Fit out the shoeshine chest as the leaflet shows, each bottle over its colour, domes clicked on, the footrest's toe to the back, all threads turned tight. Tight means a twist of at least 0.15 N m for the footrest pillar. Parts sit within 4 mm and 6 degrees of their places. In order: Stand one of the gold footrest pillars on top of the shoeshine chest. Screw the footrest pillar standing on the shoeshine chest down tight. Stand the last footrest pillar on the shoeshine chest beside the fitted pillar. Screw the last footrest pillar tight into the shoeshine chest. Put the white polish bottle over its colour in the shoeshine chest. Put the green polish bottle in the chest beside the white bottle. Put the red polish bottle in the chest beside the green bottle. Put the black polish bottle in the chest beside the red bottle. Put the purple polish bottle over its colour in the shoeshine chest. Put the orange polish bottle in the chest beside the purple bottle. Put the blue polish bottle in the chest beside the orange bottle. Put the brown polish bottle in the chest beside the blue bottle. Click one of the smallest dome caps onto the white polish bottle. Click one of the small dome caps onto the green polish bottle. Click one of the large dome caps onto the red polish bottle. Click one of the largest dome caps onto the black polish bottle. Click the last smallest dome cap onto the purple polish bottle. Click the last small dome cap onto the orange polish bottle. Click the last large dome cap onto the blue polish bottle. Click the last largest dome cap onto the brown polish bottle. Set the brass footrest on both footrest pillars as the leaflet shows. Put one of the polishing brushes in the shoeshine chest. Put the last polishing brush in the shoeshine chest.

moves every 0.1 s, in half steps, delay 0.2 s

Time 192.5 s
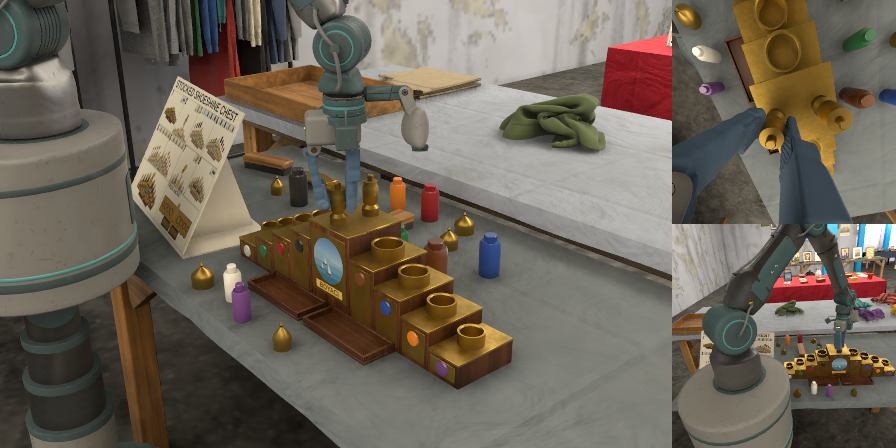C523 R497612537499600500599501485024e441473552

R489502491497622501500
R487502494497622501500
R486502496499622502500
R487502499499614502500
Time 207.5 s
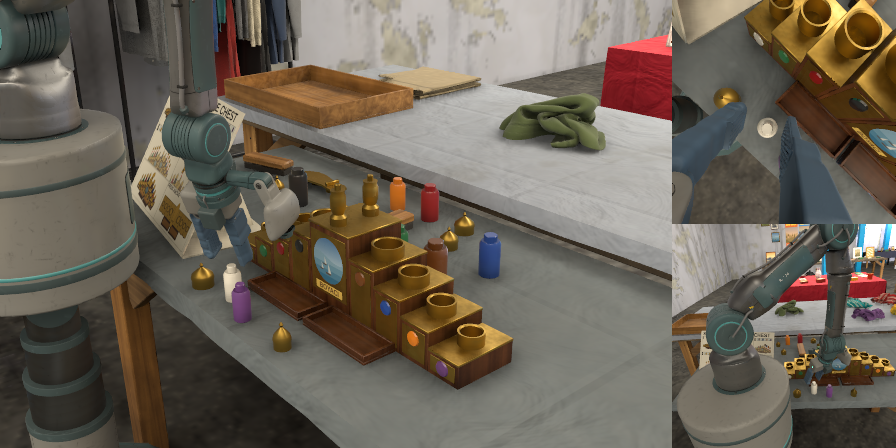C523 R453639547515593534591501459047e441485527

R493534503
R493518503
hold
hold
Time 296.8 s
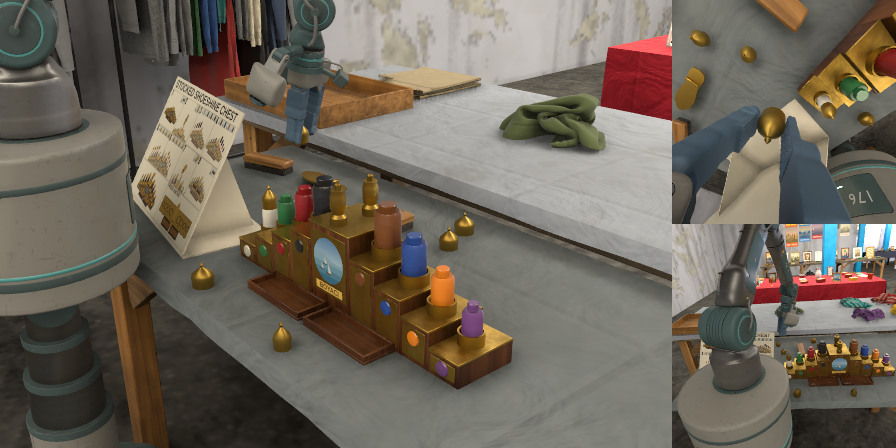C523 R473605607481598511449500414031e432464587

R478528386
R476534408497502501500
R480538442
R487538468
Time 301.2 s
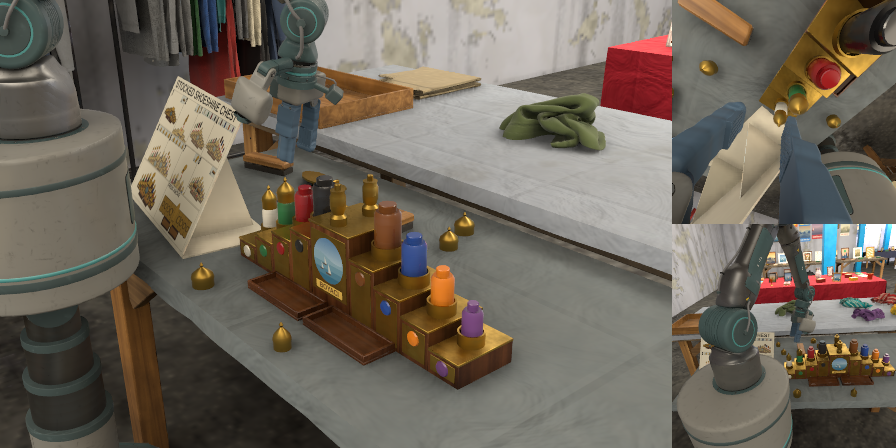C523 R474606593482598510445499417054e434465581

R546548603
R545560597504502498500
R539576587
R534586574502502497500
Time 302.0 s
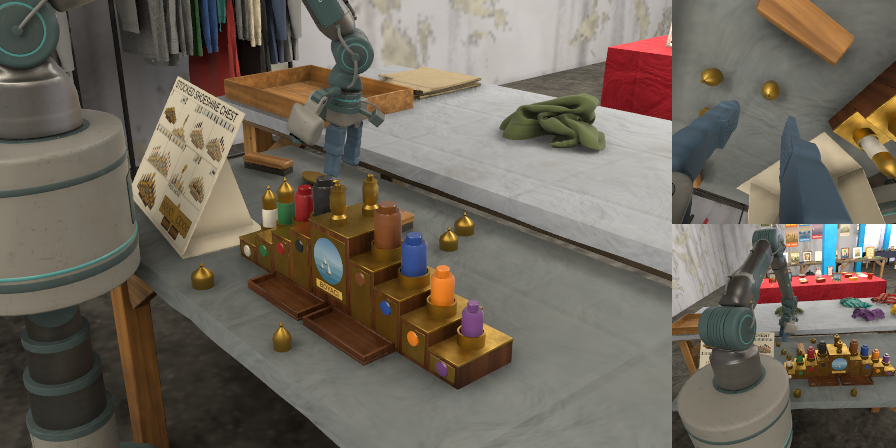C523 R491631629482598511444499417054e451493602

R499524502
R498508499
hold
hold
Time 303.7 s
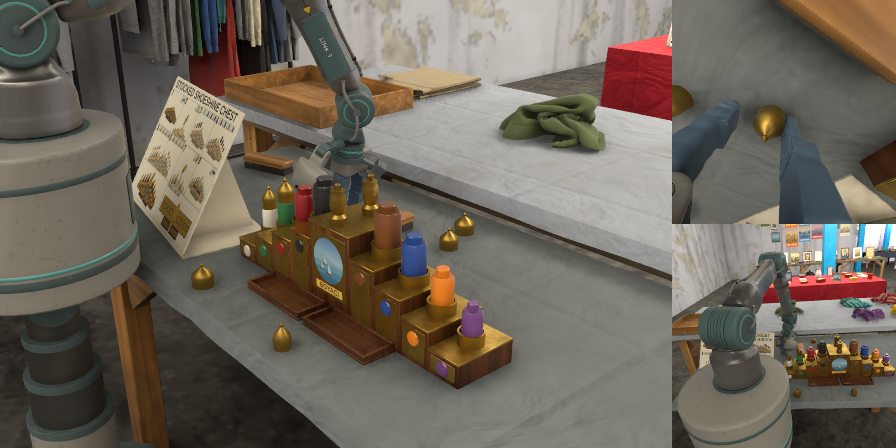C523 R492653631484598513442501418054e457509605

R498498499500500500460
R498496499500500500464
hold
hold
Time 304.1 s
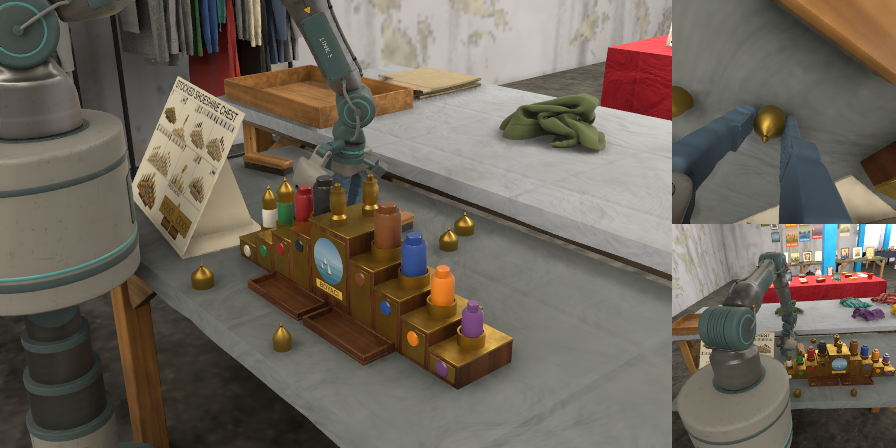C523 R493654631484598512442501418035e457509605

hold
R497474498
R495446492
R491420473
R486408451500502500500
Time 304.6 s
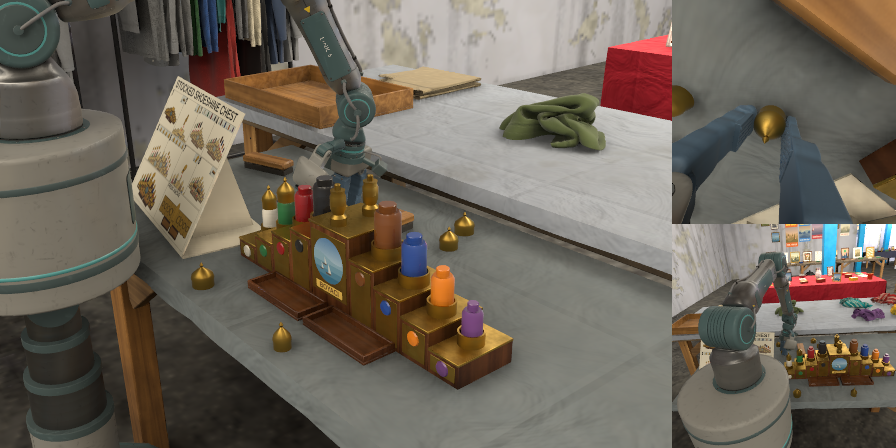C523 R492650630484598513442501418035e456504604

R481402429499506502500
R476404411499506502500
R473410402501506503500
R471416396501506503500
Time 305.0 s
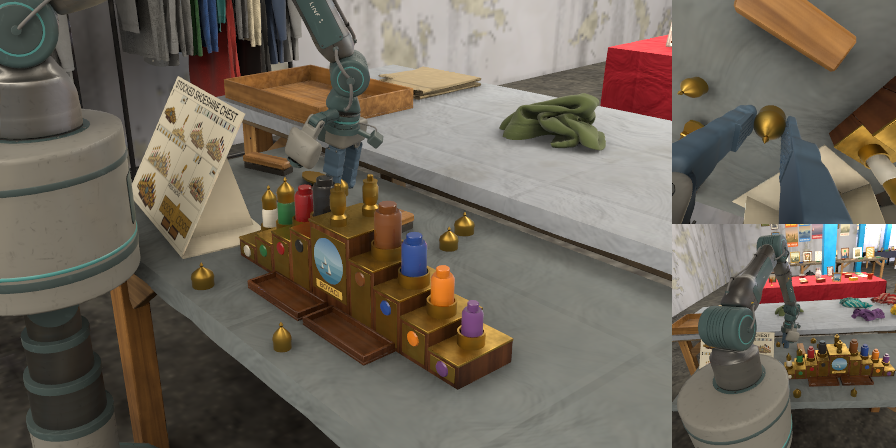C523 R489632619485598513440501420035e449486594

R471422393498506503500
R469428390498506503500
R468434387498508503500
R468442387499508502500
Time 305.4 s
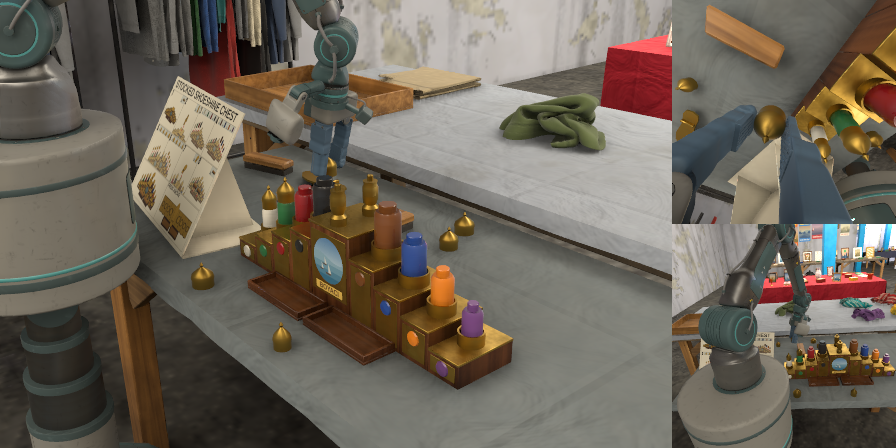C523 R484615597485598514437501423035e441471579

R471460393499506502500
R474480407499506502500
R481508438
R488526466
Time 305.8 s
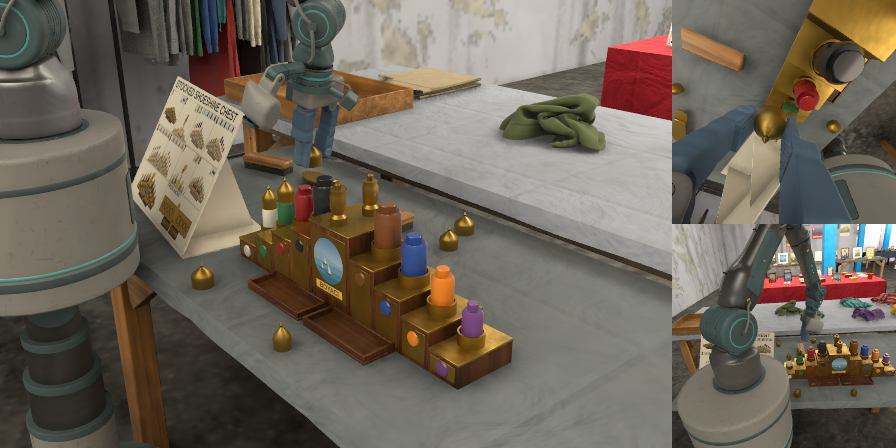C523 R477605575485598516433502426035e433463566

R494522487497500501500
R498506496
hold
hold
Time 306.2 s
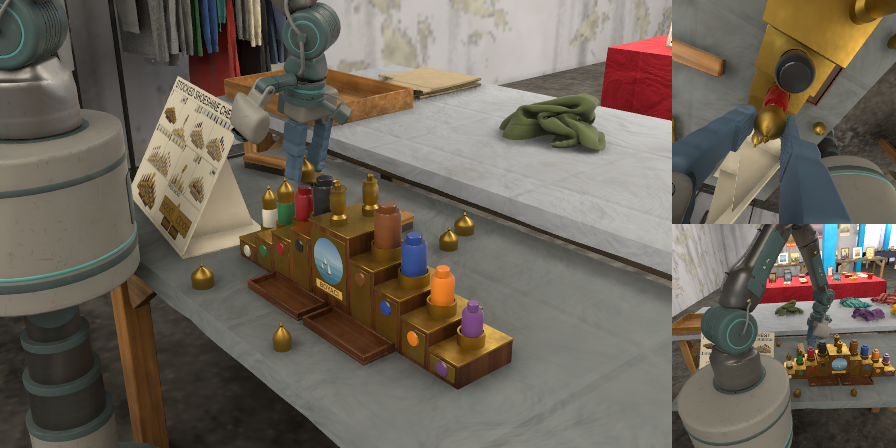C523 R475608568484598515432500427035e435465563

R499504502
R498512503
R498518503
R497520501498500499500
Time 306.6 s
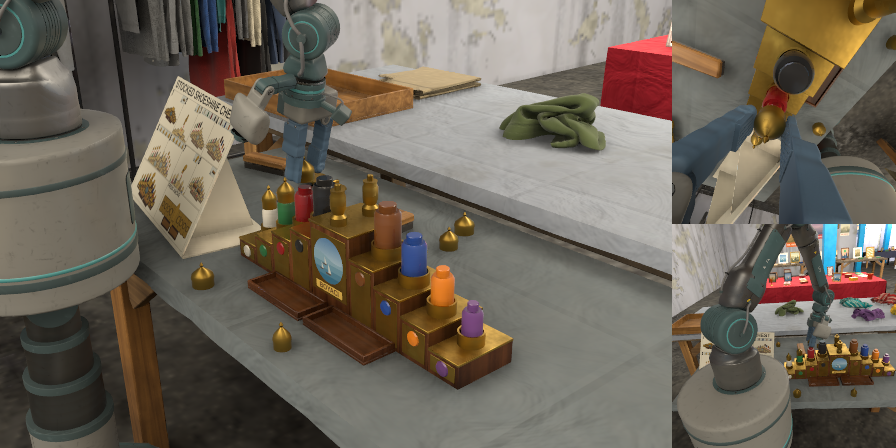C523 R475609568484598515432500427035e436466563

R497522501
R497524501
R497520501
R497518501
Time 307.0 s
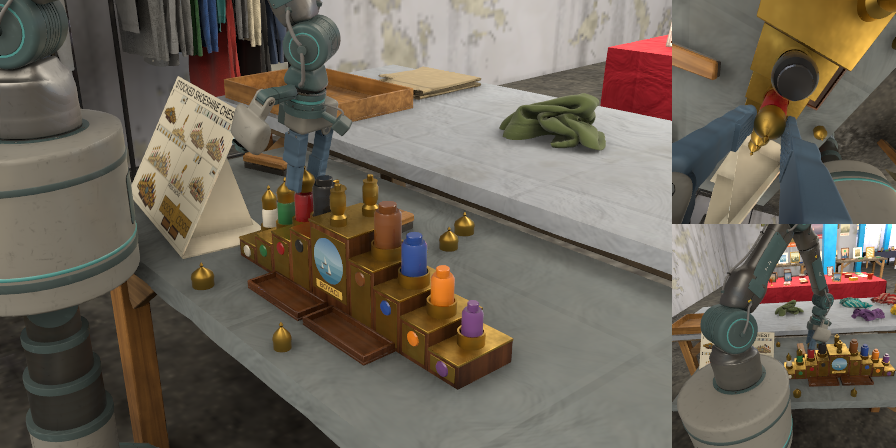C523 R475614568484598514432500427035e439469563

hold
hold
hold
R494508501
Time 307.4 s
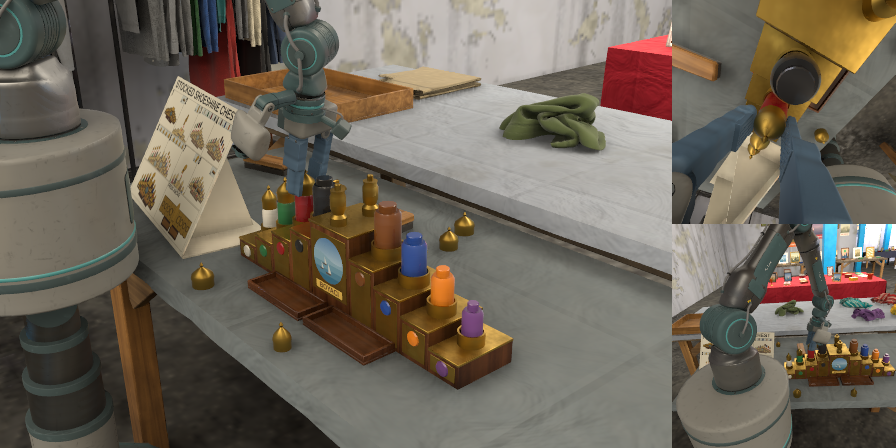C523 R476615568486598515432502427035e439469563

R494500501498502503512
R494498501
hold
hold
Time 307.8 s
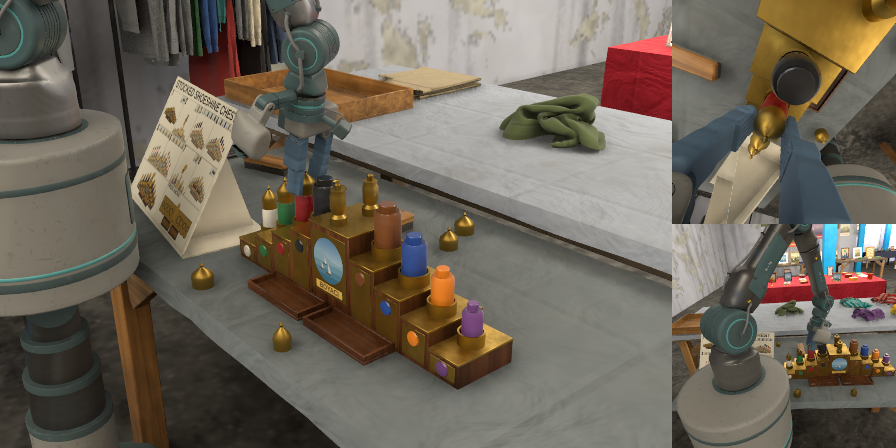C523 R476615568485598515431501427046e439469563

hold
R497492498
R495484497
R495454497
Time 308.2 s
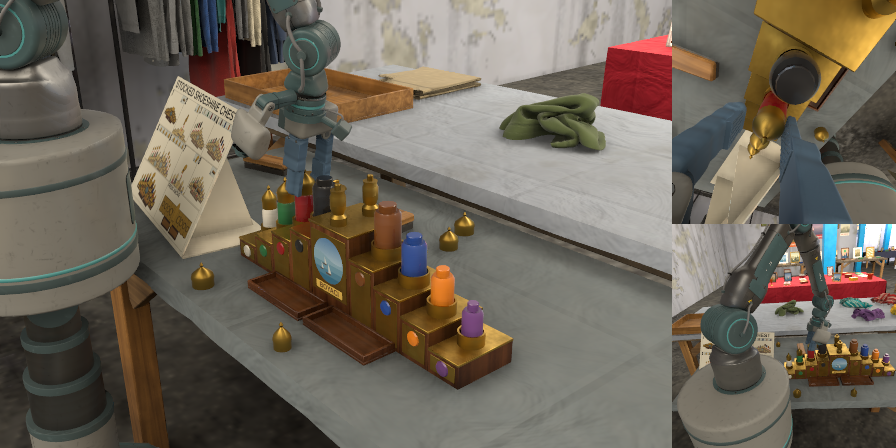C523 R475615568484598515431500427047e439469563

R492428502498494499500
R469428516490466496500
R443448530482438491510
R428468530479420492500
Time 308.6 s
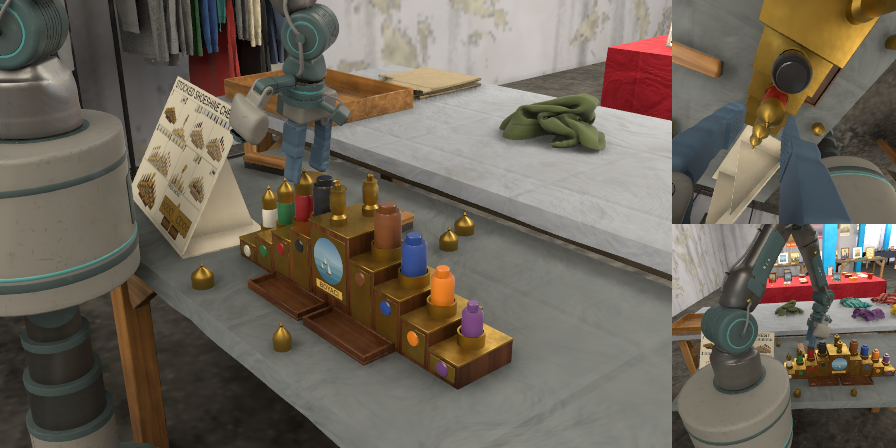C523 R474604568485598513434500425047e430461566

R427484517479414496500
R430496502479414499500
R430506491483414501500
R427520477486414507500
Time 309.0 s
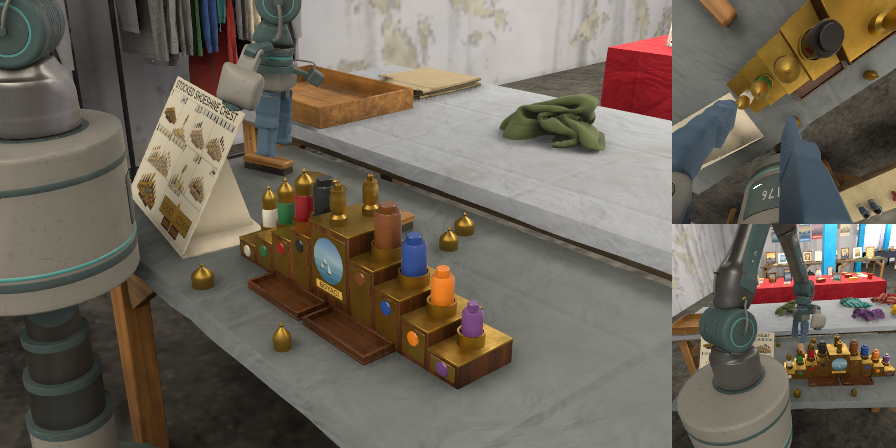C523 R460599573489599490487489402057e419453576

R427538463489416514500
R434564448493428522500
R442588442497442527500
R457602449501462529500
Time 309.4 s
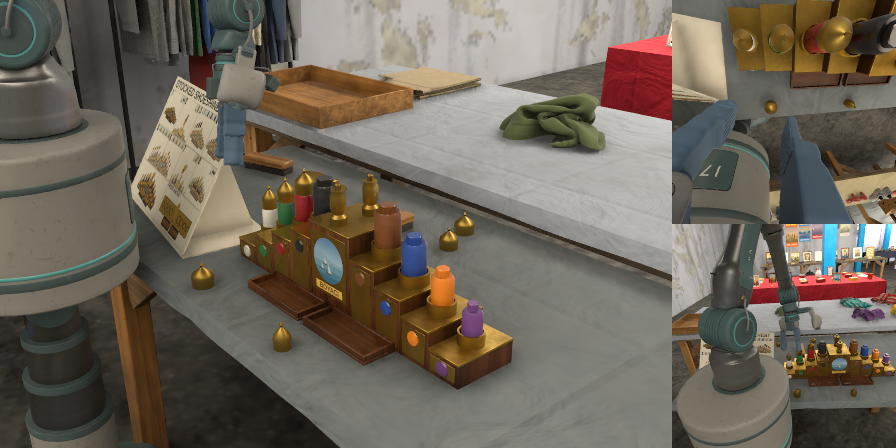C523 R445605567493597475547482414057e421455578

R470602462503480525500
R481594474501492520500
R486582484500496514500
R493564493499498509500
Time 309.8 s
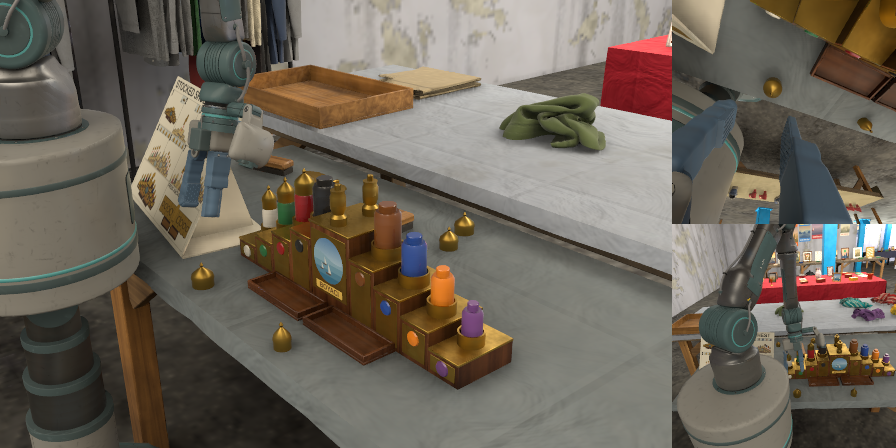C523 R437626557480594474570495428057e444474574

R494546498498500506500
R497524501501500503500
hold
hold
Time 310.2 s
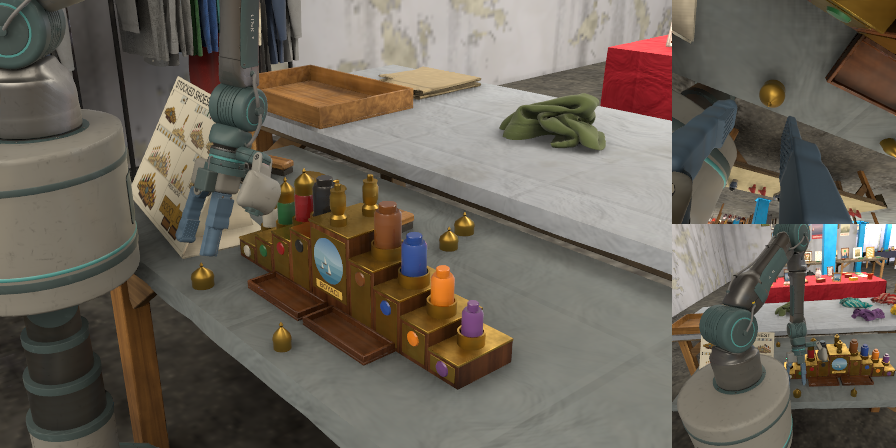C523 R436639556473592473570500429057e452485573

hold
R494518501501500498500
R492540502
R492552502501500498500
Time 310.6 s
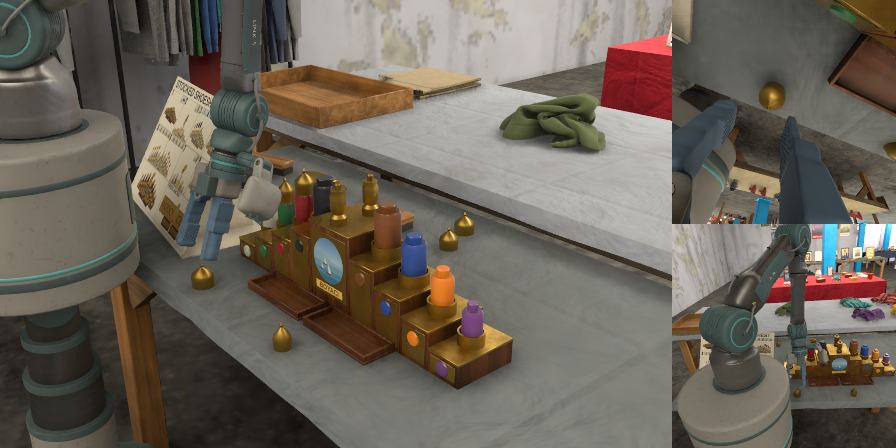C523 R436640556473593474571500429057e453486573

R496548502
R496534502
R495518504
hold
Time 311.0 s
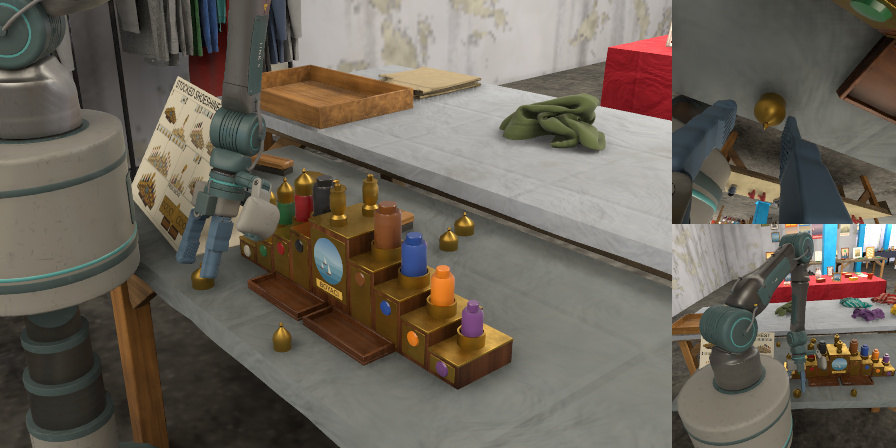C523 R435650556474593474571500429057e459497573

hold
R497498501
R497498501500500500460
R497498501500500500460
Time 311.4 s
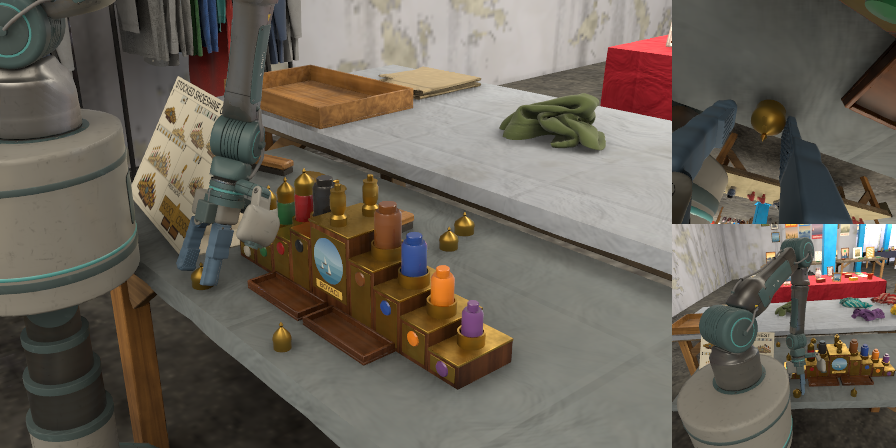C523 R435652557474593474571500429057e459498574

R497498501500500500460
hold
R497498501500500500460
hold
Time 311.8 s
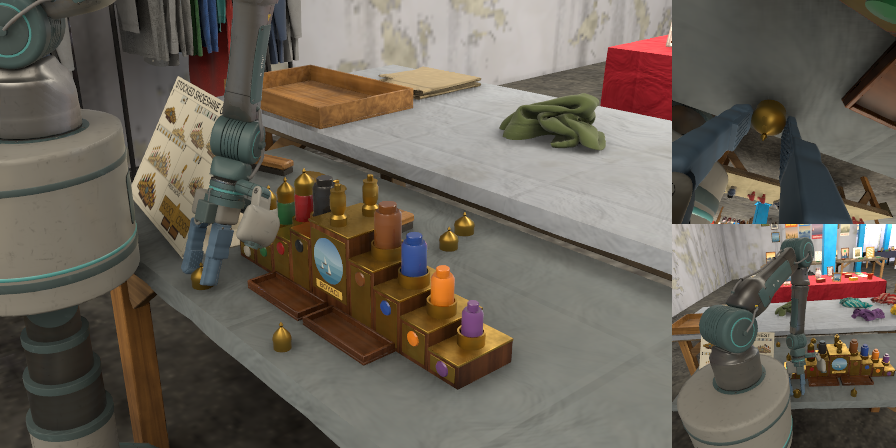C523 R435652557474593474571500429038e459498574

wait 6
R496498500
hold
hold
hold
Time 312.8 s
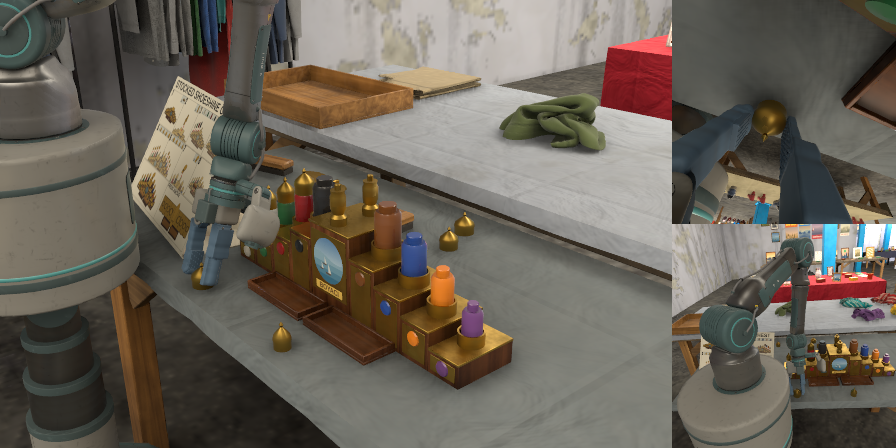C523 R434652557474593475571501429038e459498574

R497476501501500498500
R498452499500500496500
R500428496498502492500
R504414493498506489500
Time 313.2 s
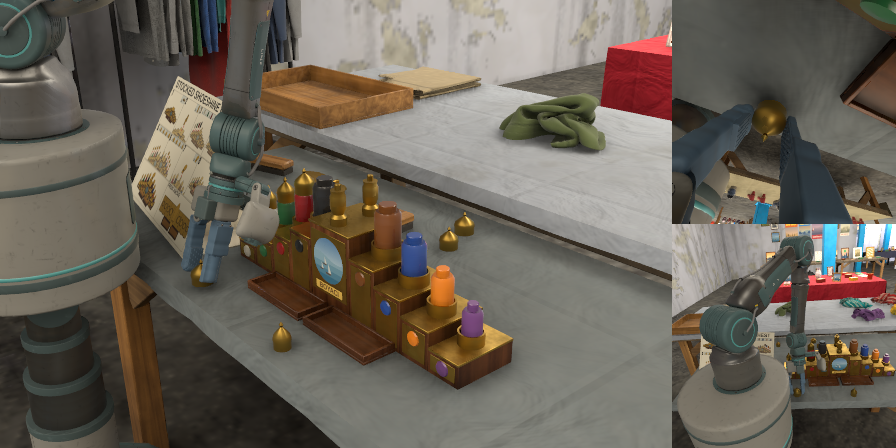C523 R435647557475594475571500429038e457492573

R512400484494512487500
R521394475490520482500
R535392468487532480500
R546394461483542478500
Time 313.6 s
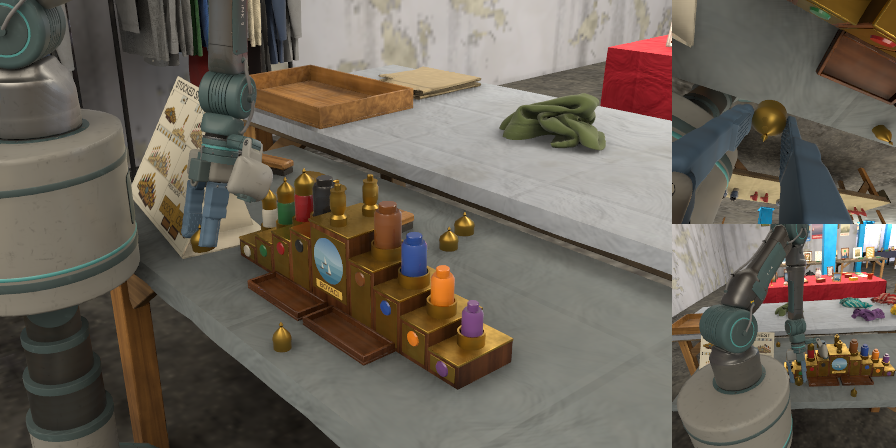C523 R438627554483595473564490424038e442472571

R558406461484552480500
R565418466486560484500
R570436476494564491500
R572448487499564494500
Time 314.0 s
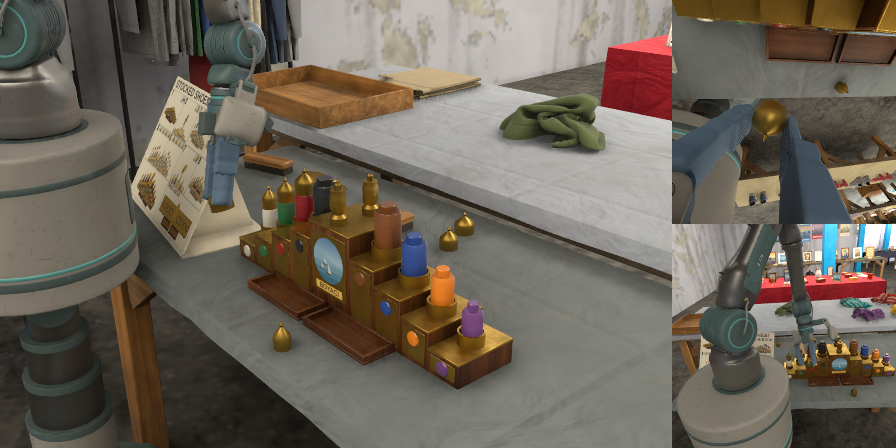C523 R449608546486594469530474408038e427458568

R572460499507564497500
R573468509514564500500
R574478521522562502500
R574484533526558505500
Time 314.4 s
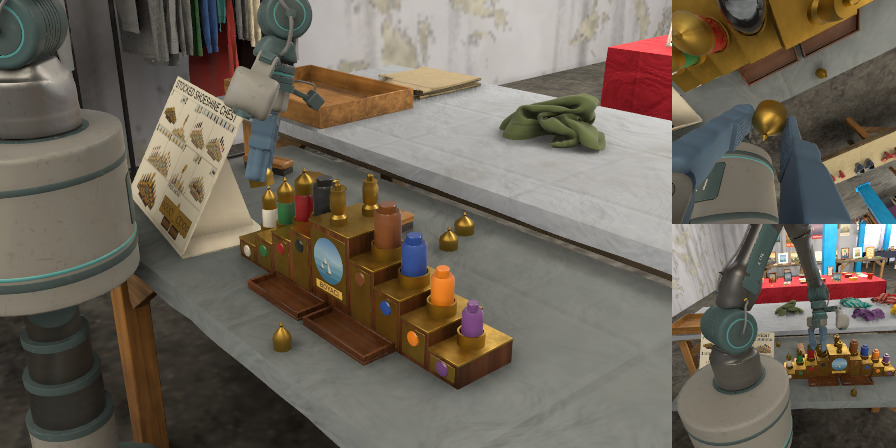C523 R465599544476595481484477404038e428459563

R567490540527548506500
R556498543527538506500
R539508535523526505500
R525514528518516505500
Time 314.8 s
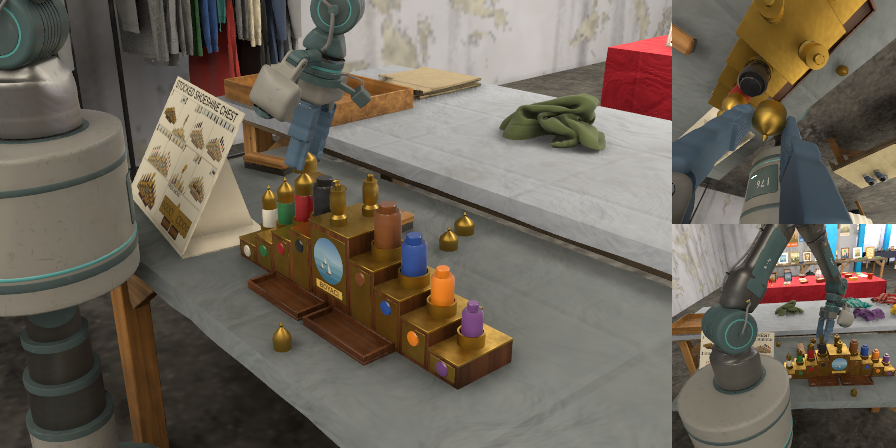C523 R480597552470595509451493413038e436466558

R511510516
hold
hold
hold
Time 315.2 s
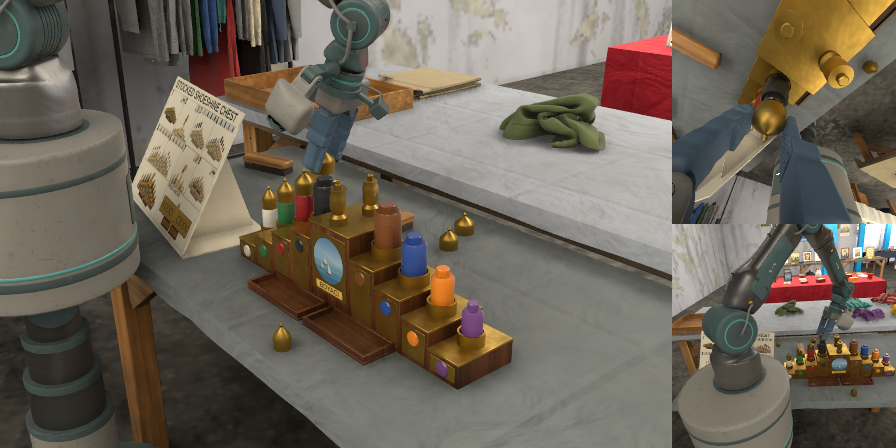C523 R484599556469593519445499416038e440471556

R497504501
R497512501498502499500
R496518502
R496522502499500497500
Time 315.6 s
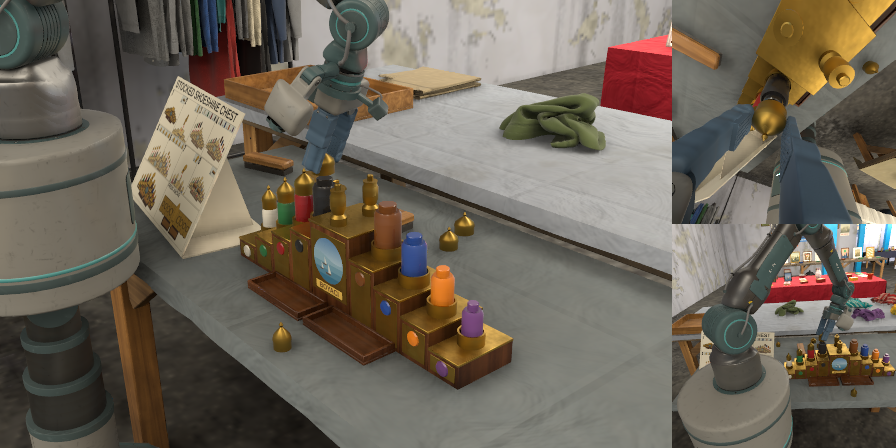C523 R484601556469593519445498417038e440471556

R497524501
R497522501
R497518501
R494520501
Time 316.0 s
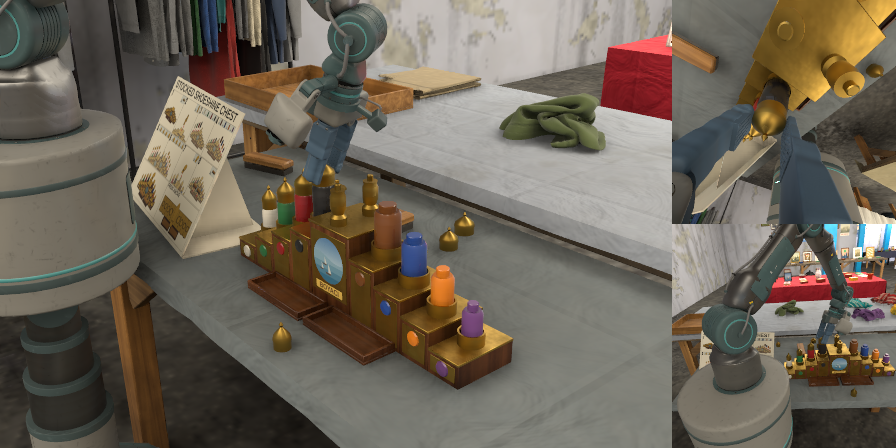C523 R484605556470594519445500417038e442473555

R493522503
hold
hold
R492510502
R492500502496500502512
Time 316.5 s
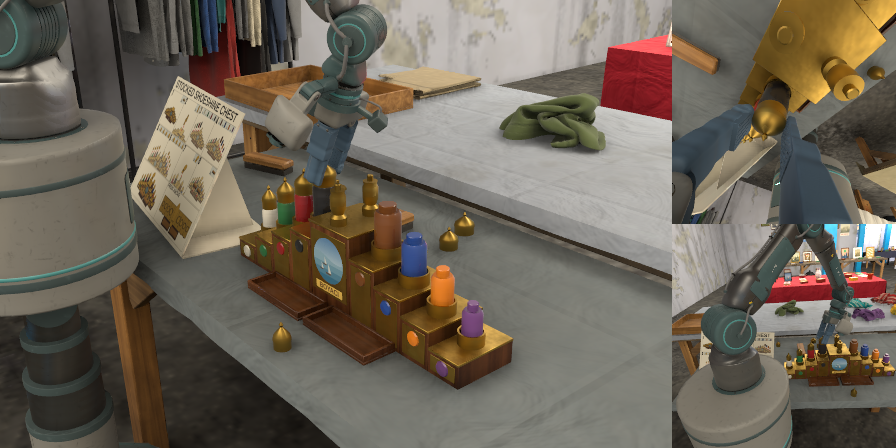C523 R484605556471594520445500417038e442474555

R492498502
hold
hold
hold
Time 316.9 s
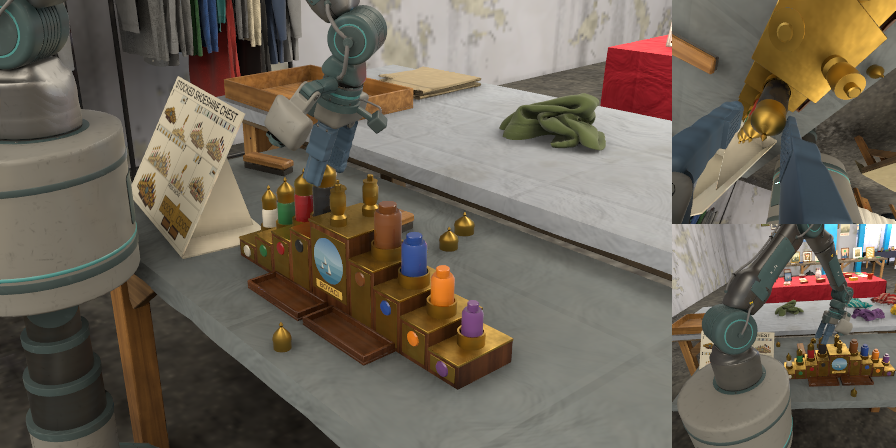C523 R484605556470594519445499417050e442473556

R497492498
R495484497
R495460497
R494434494
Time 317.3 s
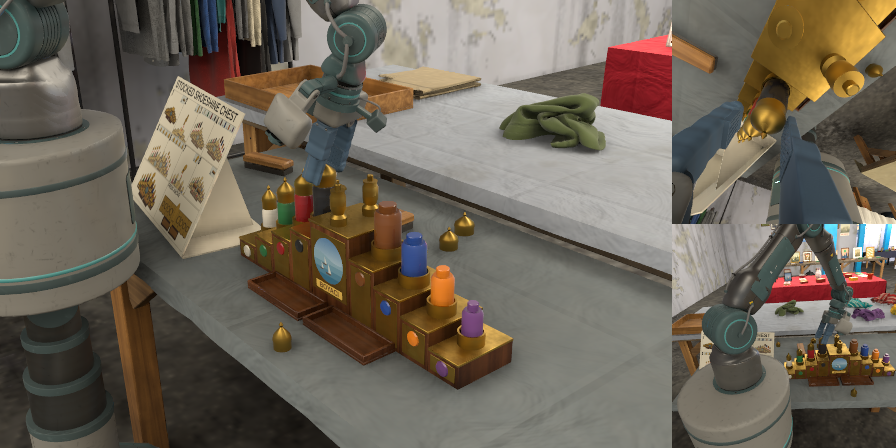C523 R483604555470594518445499417050e441472556

R489422469495506497500
R479430437489514491495
R468464408487520487500
R465500392484522485500
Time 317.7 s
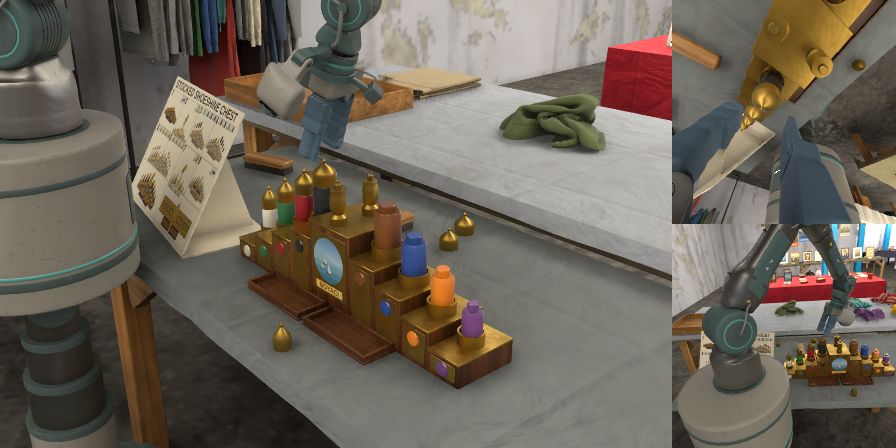C523 R481590549474595516441497419050e431463554

R466532390484522485500
R467548396484520485500
R469564404485520486500
R471578412486518484500
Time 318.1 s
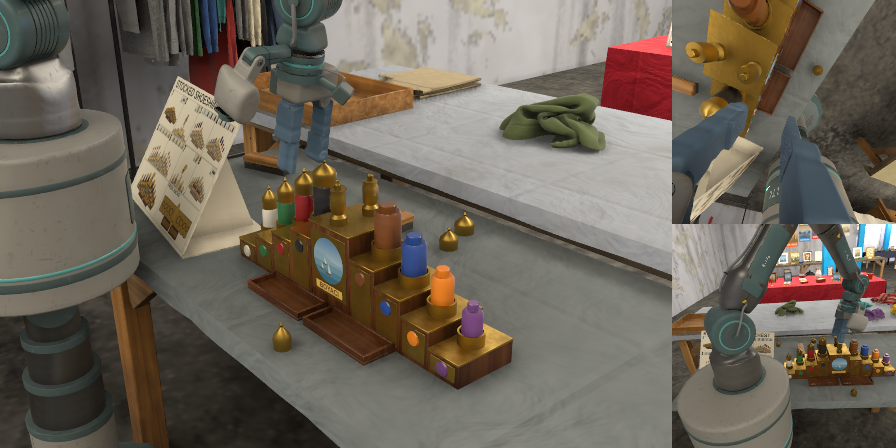C523 R474595526487599509428497430045e425461545

R475592424490516486500
R478600438490514489500
R484608454491510492500
R487612468493506493500
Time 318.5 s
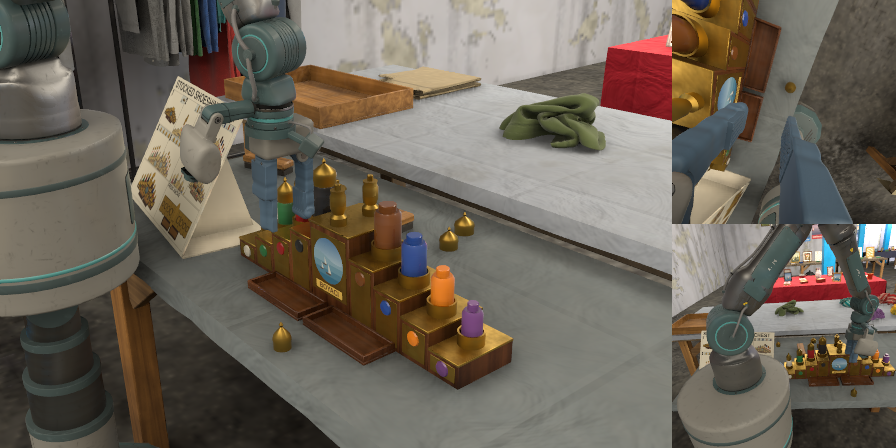C523 R469613510496600503420499440045e429468533

R491602480496504495500
R495586490
R496566495
R496548500
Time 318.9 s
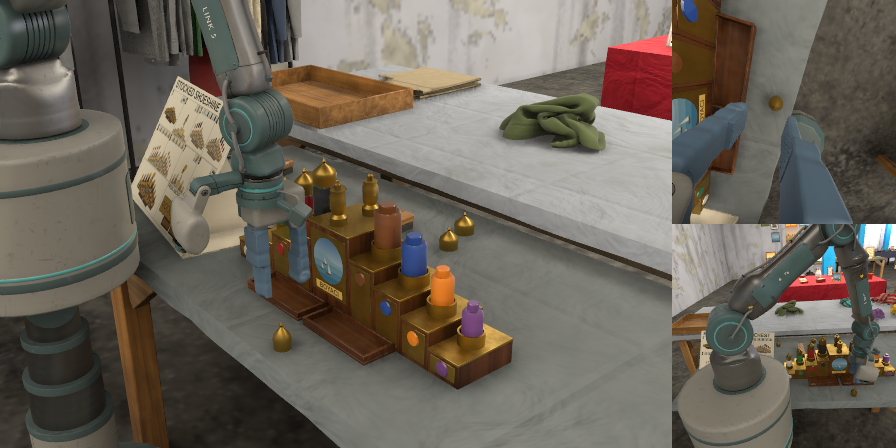C523 R468635505499600501418500443045e437483524

R497526501
R499508502498500499500
hold
hold
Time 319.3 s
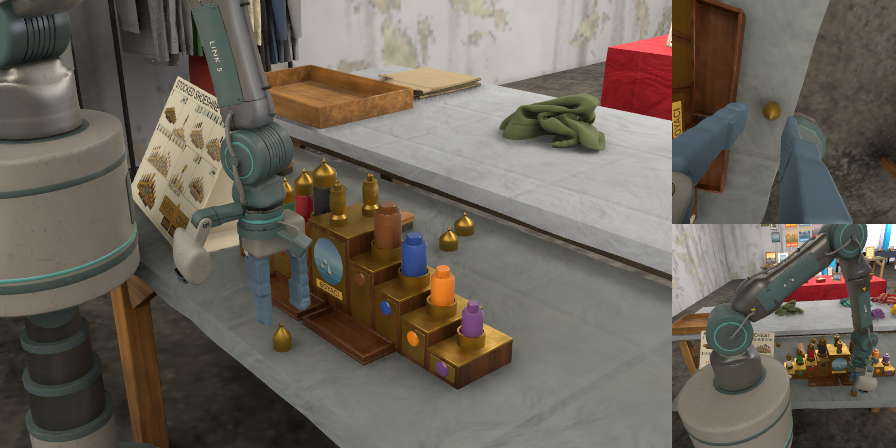C523 R467642504500600501418500443045e440488522

R500514500
R503530499499500497500
R502544501
R501546503
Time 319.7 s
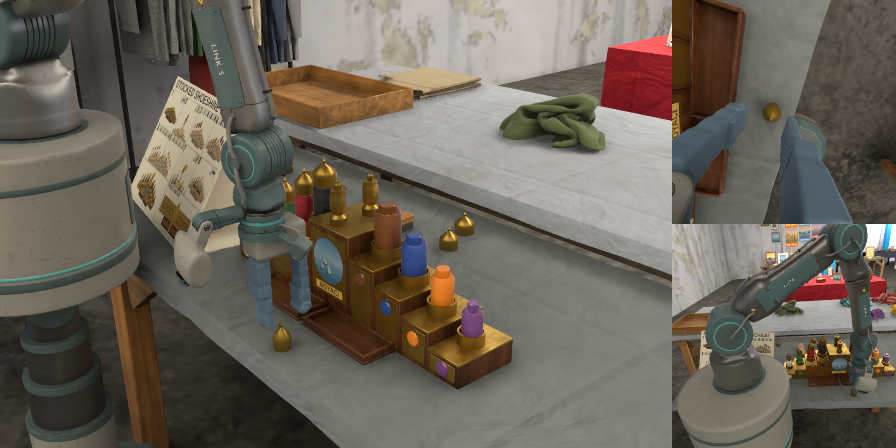C523 R468645504500600500418500443045e442491522

R502534504
R502516504
R501504503
hold
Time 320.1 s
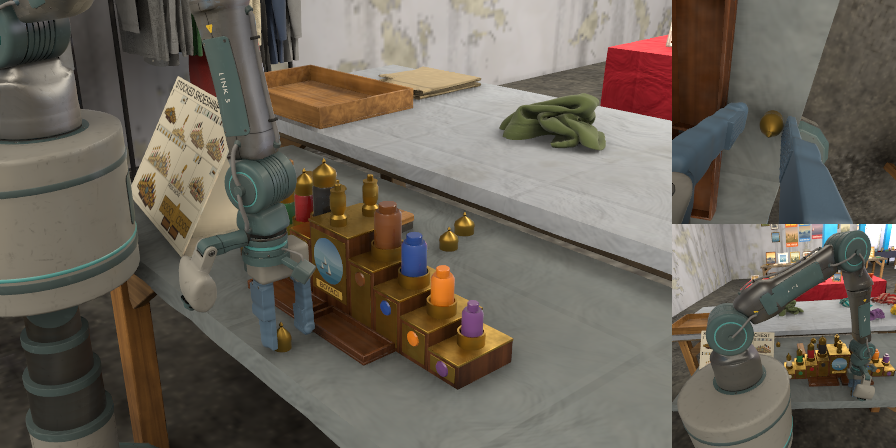C523 R469652505501600500418501443045e445497520

hold
R498496499500500500460
R498496499500500500460
R497498501500500500460
R497498501500500500460
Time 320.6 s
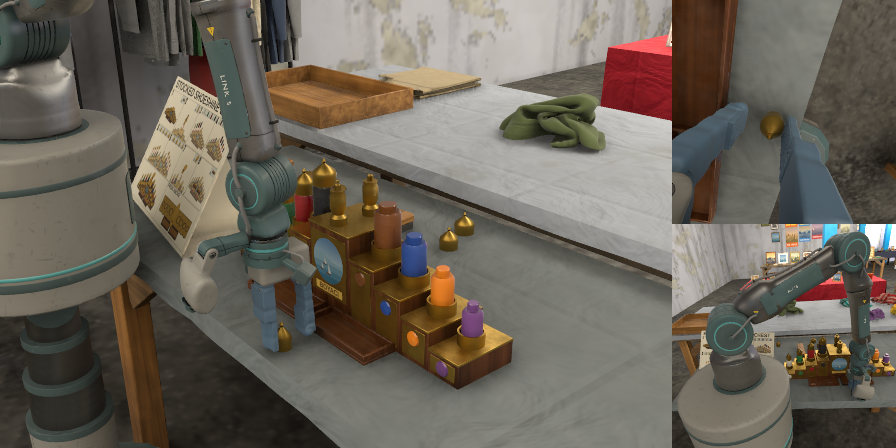C523 R469653505501600500418501443045e445498520

R497498501500500500472
hold
hold
hold
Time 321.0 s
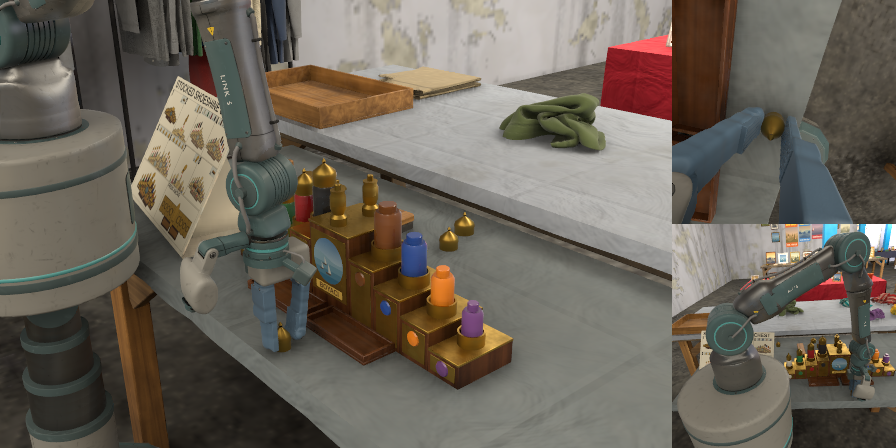C523 R469653505500600500418500443026e445498520

R501476498
R508456491
R527440472500502500500
R547440452500504500500
R571438441499506502500
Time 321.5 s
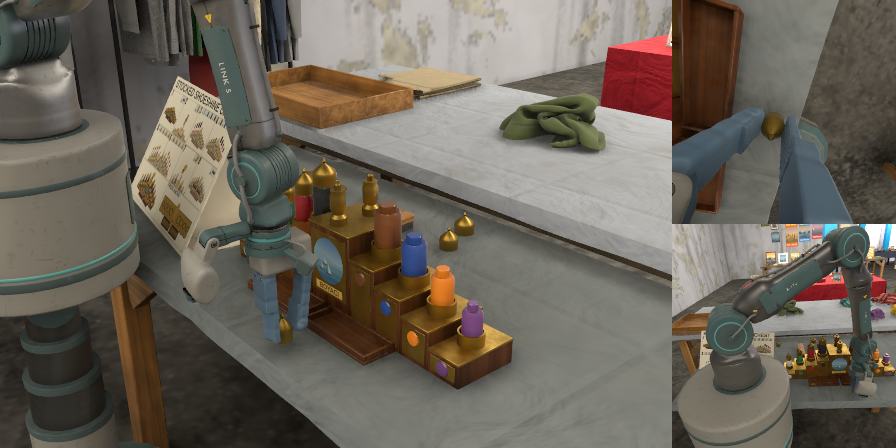C523 R471645502501600500418501443026e442493521

R584438442499506502500
R593438451499506502500
R599440457498506499500
R604444467498508499500
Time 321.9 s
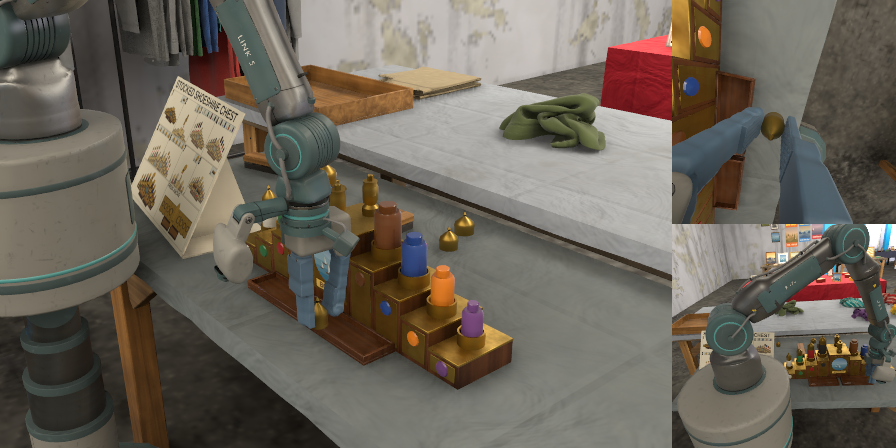C523 R489633490499600500415499447026e442492521

R605448477498508499500
R606454490498506499500
R605460499500506500500
R599472509500506500500
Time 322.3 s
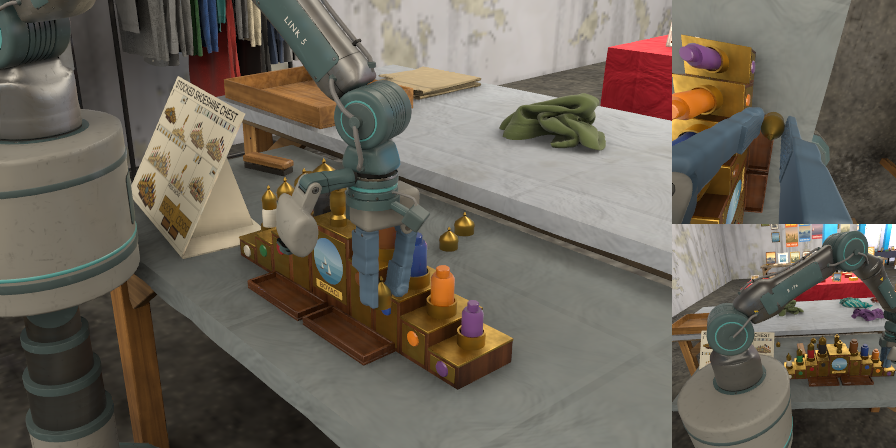C523 R511623484498600499413498451026e448500523

R590482515498506499500
R571496519499504497500
R553508517
R534520514499502497500
